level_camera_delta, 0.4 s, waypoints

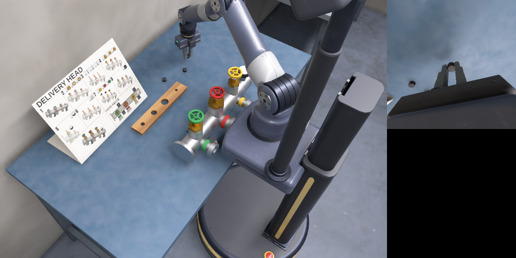R -7 1175 1278, 1 100 0, 84 -1 54, 18. Base. Camera 2026, 1 81 58, 100 -2 0

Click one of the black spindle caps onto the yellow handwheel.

R573399396500500500482 B500500500
